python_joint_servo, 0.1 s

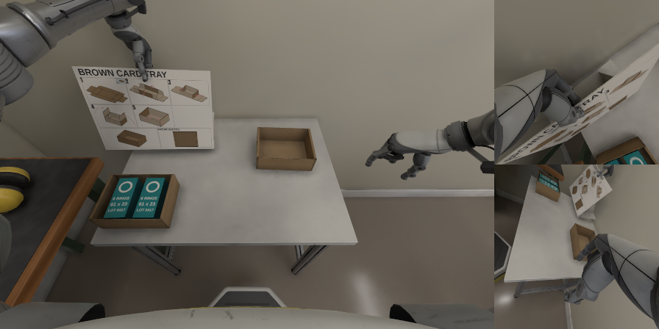R joints 19 104 -32 131 111 -37 -30, 460 -386 199, 0 0 -100, 52 85 0, 50, tips 11 6 134, 16 97 135, 7 47 80, -11 44 71. L joints 86 50 -71 60 91 -88 28, 764 334 299, -49 -1 -87, -87 -2 49, 0, tips 17 -40 133, 23 -55 135, 6 -54 133, -11 -52 130. Torso joints 755. Base. Head 0 52. Camera 131 -1 646, 61 0 -79, 0 -100 0
right.servo_j([0.340, 1.808, -0.558, 2.279, 1.935, -0.645, -0.528])
right.gripper.move(0.050)
right.move_thumb(0.011, 0.006, 0.134)
right.move_index(0.016, 0.097, 0.135)
right.move_middle(0.007, 0.047, 0.080)
right.move_ring(-0.011, 0.044, 0.071)
left.servo_j([1.493, 0.881, -1.245, 1.048, 1.581, -1.529, 0.495])
left.gripper.move(0.000)
left.move_thumb(0.017, -0.040, 0.133)
left.move_index(0.023, -0.055, 0.135)
left.move_middle(0.006, -0.054, 0.133)
left.move_ring(-0.011, -0.052, 0.130)
torso.move(0.755)
base.move(0.000, 0.000, 0.000)
head.move(0.002, 0.908)

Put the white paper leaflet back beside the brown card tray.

right.servo_j([0.339, 1.809, -0.558, 2.279, 1.936, -0.644, -0.529])
right.move_index(0.016, 0.096, 0.135)
left.servo_j([1.550, 0.882, -1.224, 1.023, 1.594, -1.603, 0.485])
left.move_thumb(0.017, -0.068, 0.121)
left.move_index(0.021, -0.038, 0.126)
left.move_middle(0.005, -0.048, 0.130)
left.move_ring(-0.011, -0.049, 0.129)
